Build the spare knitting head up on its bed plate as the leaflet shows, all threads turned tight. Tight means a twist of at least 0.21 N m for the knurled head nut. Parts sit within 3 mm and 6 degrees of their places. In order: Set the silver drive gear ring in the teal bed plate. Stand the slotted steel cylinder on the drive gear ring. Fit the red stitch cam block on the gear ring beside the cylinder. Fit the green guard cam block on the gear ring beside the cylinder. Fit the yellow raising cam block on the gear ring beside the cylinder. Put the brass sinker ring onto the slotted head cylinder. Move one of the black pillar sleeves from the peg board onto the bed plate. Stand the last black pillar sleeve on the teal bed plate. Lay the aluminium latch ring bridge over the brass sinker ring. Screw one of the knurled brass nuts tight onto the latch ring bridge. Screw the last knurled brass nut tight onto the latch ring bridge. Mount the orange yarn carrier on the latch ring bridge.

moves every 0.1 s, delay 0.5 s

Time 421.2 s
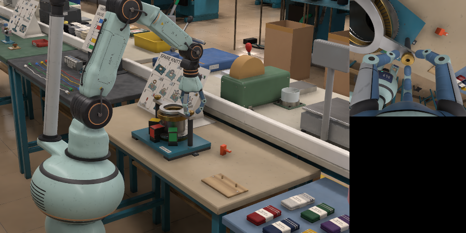C521 R518693760500600500582500443041t500472647i525514647m475514647e459581718

R500500500500441500500
R500500500500441500500
R500500500500441500500
R500500500500441500500
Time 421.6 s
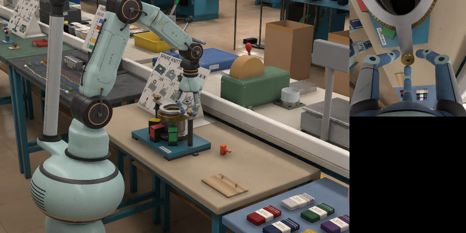C521 R518693760500600500598500518041t500472647i525514647m475514647e459581719

R500500500500441500500
R500500500500441500500
R500500500499440500500
R500500500499441499500
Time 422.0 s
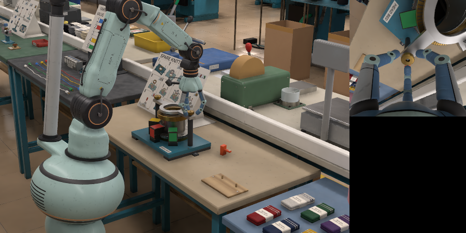C521 R518693760500600500547500588041t500472647i525514647m475514647e459581718

R500500500500441500500
R500500500500441500500
R500500500500441500500t500502499i498499499m502499499
R500501500500440500500t500505498i493496498m506497498
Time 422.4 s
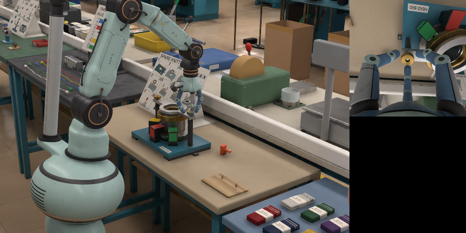C521 R518693760500600500461500592041t500472647i525514647m475514647e459581719

R500502500500446500500t500505500i495497500m505498500
R500502500500467500500
R500502500500492500500t500503501i497498501m503498501
R500501500500523500500t500504499i494497498m505497498
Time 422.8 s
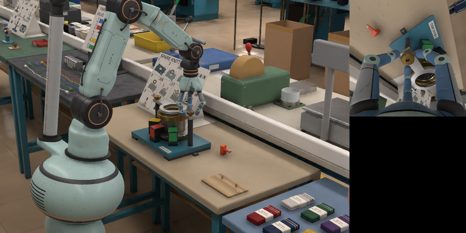C521 R518693760500600500404500527041t500472647i525514647m475514647e459581719

R500500500500547500500t500513495i483490492m516490492
R500500500500557500500t500513494i483491491m516490491
R500500500500559500500t500511495i484493492m514492493
R500499500500559500500t500509496i486494493m512493494
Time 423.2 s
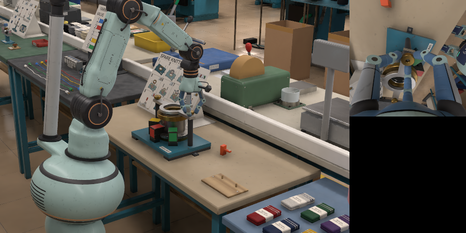C521 R518694760500600500406500465030t500477647i520511647m480512647e460582719

R500499500500559500500
R500499500500558500500t500508497i487495494
R500499500500559500500m511493495
R500499500500560500500
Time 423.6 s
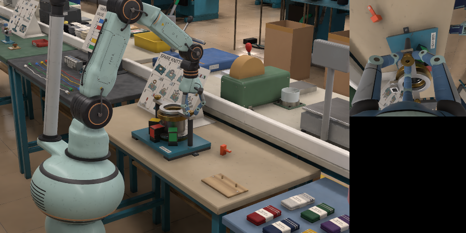C521 R518694760500600500410500543024t500480646i518509646m483510646e460582719

R500499500500560500500i487496494m511494495
R501499500501559500500t500507497i488496495m510494495
R501499500501558500500
R500499500500558500500i489496495m509495495
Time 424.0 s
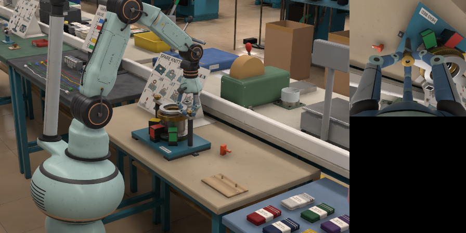C521 R518694760500600500466500594024t500480646i518509646m483510646e460582719

R500499500500559500500t500506497m509495496
R500499500500559500500i489497495
R500499500500559500500
R500499500500559500500t500507497i488496494m510494495
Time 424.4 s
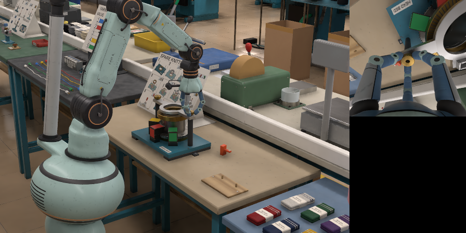C521 R518694760500600500562500579024t500480646i518509646m482510646e460582719

R500499499501559500500t500508497i487495494m512494495
R500499499501560500500m512493494
R500499500500560500500t500509496i486495494
R500499500500559500500t500508496m512494494
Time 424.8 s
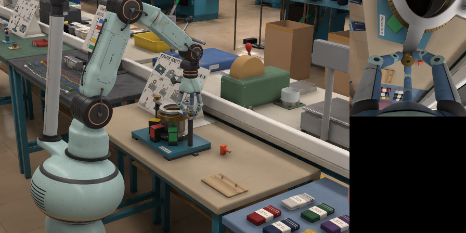C521 R518694760500600500600500501025t500480646i518509646m482510646e460582719

R500499500500559500500
R500499499500559500500i487496494m511494495
R500499500500559500500
R500499500500560500500i486495493m512494494
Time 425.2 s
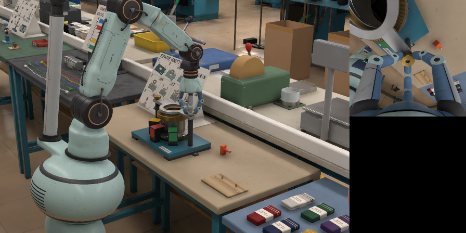C521 R518694760500600500571500430024t500480646i518509646m482510646e460582719

R500499500500556500500t500509496
R500499500500534499500i485495493m513493493
R500499500500512499500m514493493
Rt500507497i487496494m512494494
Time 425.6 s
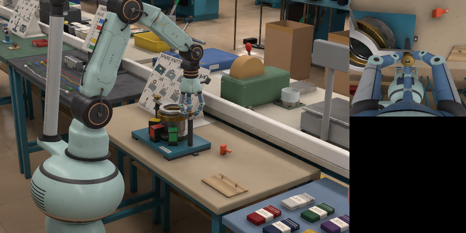C521 R518694760500600500490500400024t500480646i518509646m482510646e460582719

Rt500505498i489497495m510495496
R500498500t500504499i492498497m507497497
R500497500t500502499i497499499m503499499
R500497500500496500500t500499500i501500500m499500500
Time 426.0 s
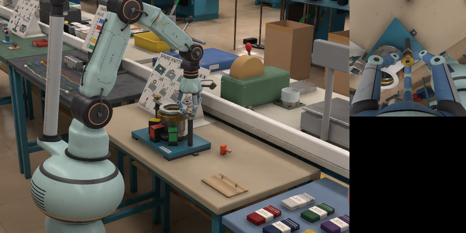C521 R519694760500600500432500426024t500480646i517510646m482510646e460582719

R500497500500475500500t500497500i502501500m498501500
R500497500500453500500t500495500i504502500m496502500
R500499500500444500500t500494500i506504500m495504500
R500500500499441500500i505503500m496503500
R500500499499440500500
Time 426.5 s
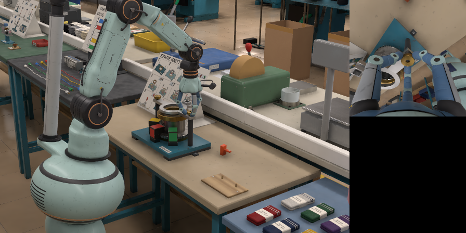C521 R519694760500600500433500426026t500480646i518510647m481511646e459582719

R499500500500441500500
R499500500500441500500t500499501
R500500500500441500500
R501500500500440500500t500499500
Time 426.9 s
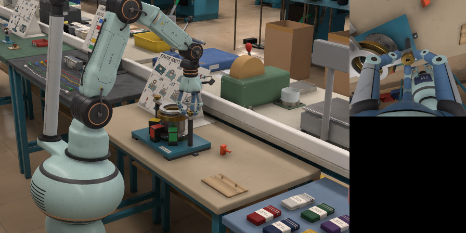C521 R519693760500600500495500400037t500474646i523513647m477513647e459581719

R501500500499440500500
R500500500499442500500
R499500500500441500500
R500500500500441500500
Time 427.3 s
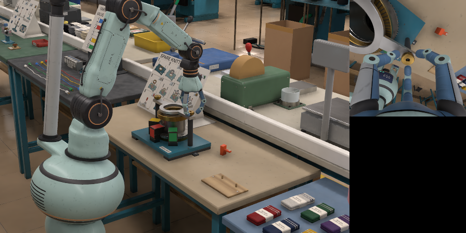C521 R518693760501600500575500434041t500472647i525514647m475514647e459581718

R500500500499440500500
R500500500499441500500
R500500500500441500500
R500500500500440500500
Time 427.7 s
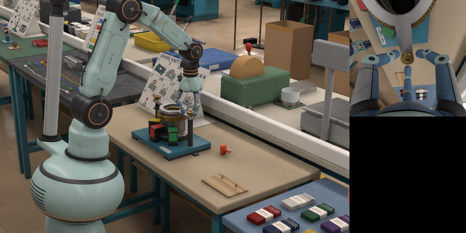C521 R518693760500600500598500517041t500471646i525514647m475514647e459581718

R500500500499442500500
R500500500499441500500
R500500500500441500500
R500500500500441500500
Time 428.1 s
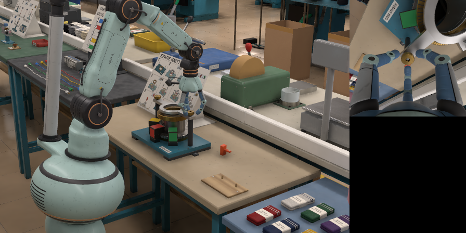C521 R518693760500600500547500588041t500471646i525514647m475514647e459581718

R500500500500441500500
R500500500500441500500
R500501500500441500500t500503500i497499500m503498500
R500502500499441499500t500505498i492496497m507496497
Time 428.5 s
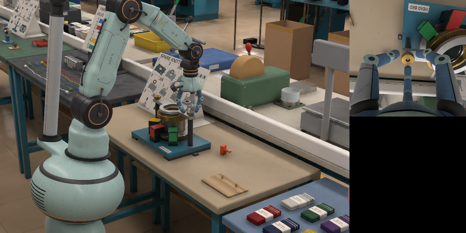C521 R518693760500600500461500592041t500471646i525514647m475514647e459581718

R500502500500444499500t500504500i496498500m504498500
R500502500500466500500t500503501i497498501m503498501
R500501499500492500500t500502501i498499501
R500501500500523500500t500504500m503498500
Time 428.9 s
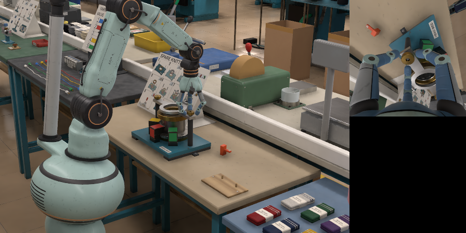C521 R518693760500600500401499517040t500472646i524514647m476514647e459581719

R500500500500548500500t500505498i493496497m507496497
R500500500500557500500t500511495i485491492m515491492
R500500500500559500500t500513494i482490490m517490490
R500500500500560500500i483491491m516490491
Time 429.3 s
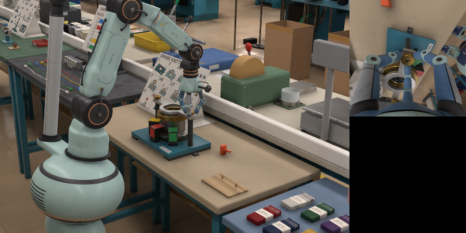C521 R518694760500600500406500465031t500476646i520512647m480512647e460582719

R501499500500559500500t500513494i482490490m516489490
R500499500501559500500t500514494m517488490
R500499500501559500500
R500499500500560500500
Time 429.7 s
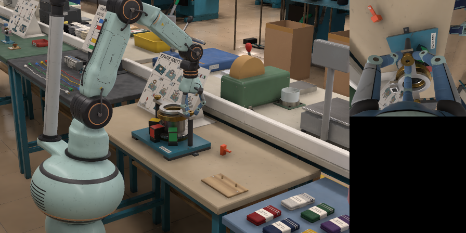C521 R518694760500600500405500533024t500479646i517510646m483511646e460582719

R500499500500559500500t500513494
R500499500500559500500m516489491
R500499499501560500500
R500499499501559500500
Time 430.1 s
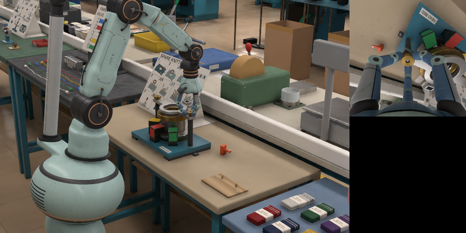C521 R518694760500600500477500597024t500480646i517510646m483510645e460582719

R500499500500559500500
R500499500500558500500
R500499500501558500500i483490490m515490491
R500499500501559500500
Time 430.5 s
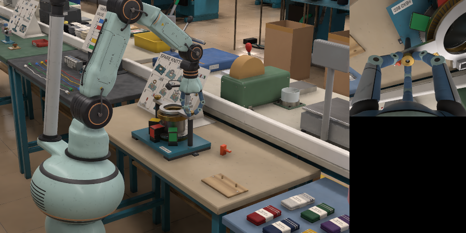C521 R518694760500600500553500585024t500480646i517510646m483510646e460582719

R500499500500560500500
R500499500500559500500
R500499500500559500500
R500499500500559500500
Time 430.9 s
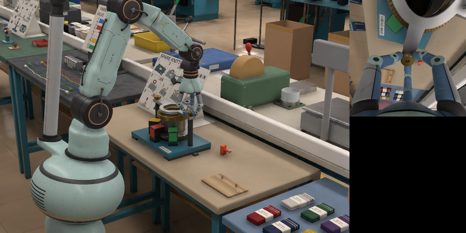C521 R518694760500600500599500513024t500480646i517510646m483510646e460582719

R500499500500560500500
R500498500500559500500
R500498500500559500500
R500499500500559499500
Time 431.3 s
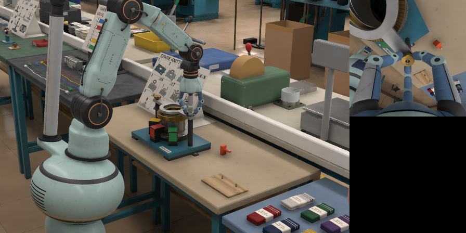C521 R518694760500600500571500430024t500480646i517510646m483510646e460582719

R500499500500555499500
R500498500500535500500
hold
hold
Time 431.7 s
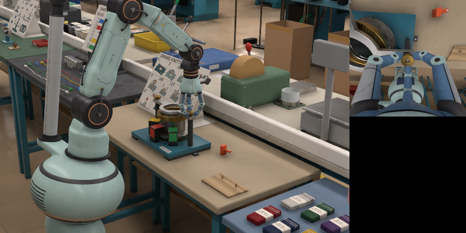C521 R518694760499600500478500402024t500480646i517510646m483510646e460582719

Ri484489491m515489492
hold
hold
hold
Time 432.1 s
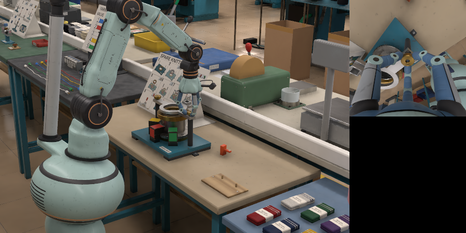C521 R518694760500600500432500426024t500480646i517510646m483510646e460582719

R501497500t500512494m514490491
Ri485490492m514490492
Rt500512495
Rt500511495
hold
Rt500506497i493495496m507495496
R500496500t500501500i500500501m501500500
R500495500500488500500t500498500i502501500m498501500
R500495500500466500500t500496500i503502500m497502500
R500498500500451500500t500493500i506503499m494503499
R500500500500446500500t500495501m494504500
R500501500500446500500i504502500m496502500
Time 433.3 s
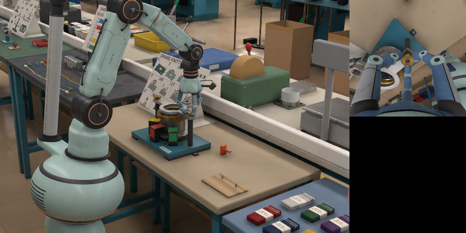C521 R518694760500600500432500426025t500479646i517510646m482510646e460582719

R500500500500446500500t500499500
R500500500500446500500
R500500500500445500500
R500500499500445500500
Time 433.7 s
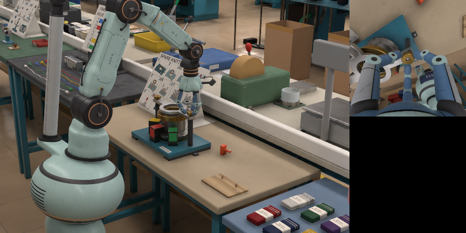C521 R519692760500600500480500402035t500474646i522513646m478513646e459581718

R500500499499445500500
R500500500499446500500
R500500501500446500500
R500500500500446500500
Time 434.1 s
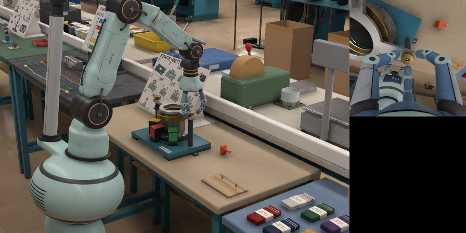C521 R519693760500600500559500419040t500472646i524514646m475514646e459581718

R500500500500446500500
R500500500500446500500
R500500500499445500500
R500500500499446500500
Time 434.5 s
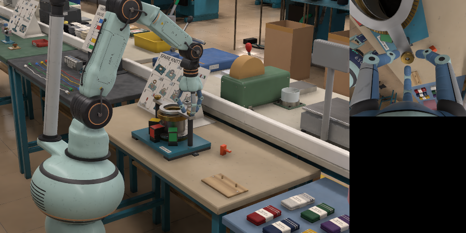C521 R519693760500600500599500489040t500472646i524514646m475514646e459581718

R500500500500445500500
R500500500500445500500
R500500500500445500500
R500500500499445500500
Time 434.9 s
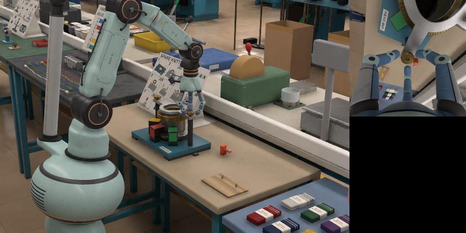C521 R519693760500600500576500565040t500472646i524514646m475514646e459581718

R500500500499445500500
R500501500500446500500t500502499i497498499m503498499
R500502500500445500500t500510497i488493495m513493495
R500502500500457500500t500503499i495497498m505497498
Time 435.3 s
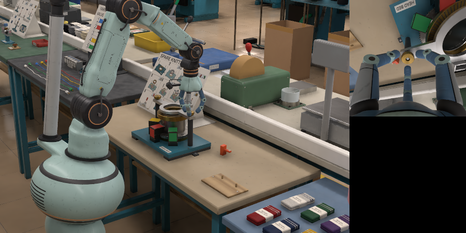C521 R519693760500600500503500600040t500472646i524514646m475514646e459581718

R500502500500480500500t500511496i487492494m513493494
R500502500t500515494i481489490m519490490
Rt500522489i473484482m527485482
R500501500500514500500m526486483
